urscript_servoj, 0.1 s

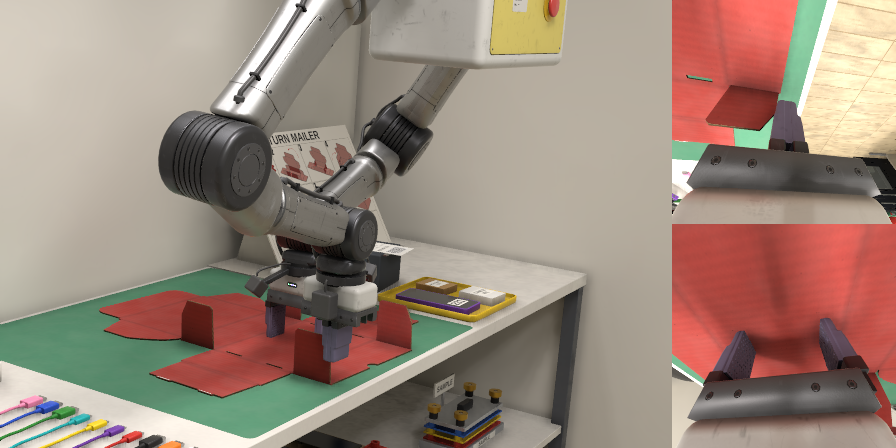R joints 33 6 -103 86 32 -74 6, 227 59 15, 0 0 -100, 100 -1 0, 80. L joints 7 49 -93 122 6 -72 -3, 75 195 54, 0 0 -100, -100 5 0, 0. Torso joints 562. Camera -702 1506 546, 51 -84 -20, -85 -53 7
servoj([0.5812, 0.1101, -1.8027, 1.4991, 0.5636, -1.2936, 0.1102]) # right
rq_move(37) # right
servoj([0.1273, 0.8618, -1.6167, 2.1294, 0.0992, -1.2629, -0.0499]) # left
rq_move(255) # left
set_torso([0.562])

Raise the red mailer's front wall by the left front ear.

servoj([0.5733, 0.1019, -1.8064, 1.4616, 0.5609, -1.2688, 0.0992]) # right
servoj([0.1573, 0.8742, -1.6001, 2.1609, 0.1429, -1.2852, -0.0711]) # left
rq_move(253) # left
set_torso([0.561])
